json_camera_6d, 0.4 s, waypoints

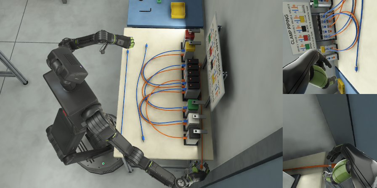R 359 423 1552, 27 -51 82, 95 28 -14, 36, tips 15 21 124, 24 72 125, 6 72 125, -9 40 66, -21 39 59. L -72 -349 1724, 46 -33 83, -82 -52 24, 13, tips 15 -27 124, 15 -67 125, 6 -43 74, -9 -40 66, -22 -39 59. Base. Camera 1607, -1 -42 -91
{"right": {"position": [0.359, 0.423, 1.552], "rotation": [0.155, -0.816, -0.558, 0.951, 0.275, -0.138], "gripper": 0.036, "thumb": [0.015, 0.021, 0.124], "index": [0.024, 0.072, 0.125], "middle": [0.006, 0.072, 0.125], "ring": [-0.009, 0.040, 0.066], "little": [-0.021, 0.039, 0.059]}, "left": {"position": [-0.072, -0.349, 1.724], "rotation": [-0.348, 0.788, 0.508, -0.820, -0.519, 0.244], "gripper": 0.013, "thumb": [0.015, -0.027, 0.124], "index": [0.015, -0.067, 0.125], "middle": [0.006, -0.043, 0.074], "ring": [-0.009, -0.040, 0.066], "little": [-0.022, -0.039, 0.059]}, "base": [0.000, 0.000, 0.000]}

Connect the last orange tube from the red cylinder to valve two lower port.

{"right": {"position": [0.366, 0.424, 1.571], "rotation": [0.161, -0.820, -0.549, 0.947, 0.285, -0.147], "gripper": 0.027, "thumb": [0.015, 0.027, 0.125], "index": [0.023, 0.069, 0.125], "middle": [0.006, 0.067, 0.126], "ring": [-0.009, 0.040, 0.065], "little": [-0.021, 0.040, 0.060]}, "left": {"position": [-0.072, -0.349, 1.724], "rotation": [-0.347, 0.788, 0.508, -0.820, -0.518, 0.244], "gripper": 0.014, "thumb": [0.015, -0.027, 0.124], "index": [0.015, -0.067, 0.125], "middle": [0.006, -0.044, 0.073], "ring": [-0.010, -0.039, 0.065], "little": [-0.021, -0.039, 0.059]}, "base": [0.000, 0.000, 0.000]}
